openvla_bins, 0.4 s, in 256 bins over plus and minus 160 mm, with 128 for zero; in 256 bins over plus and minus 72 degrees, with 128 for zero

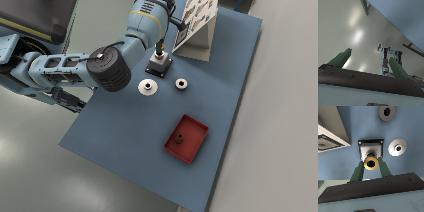R 5 -261 816, -2 43 90, -23 87 -43, 40. L -200 -680 920, -2 44 90, -3 90 -44, 110. Base. Camera 1616, 2 -44 -90

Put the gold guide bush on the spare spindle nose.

128 131 135 128 128 128 75 128 128 128 128 128 128 255 128 128 128
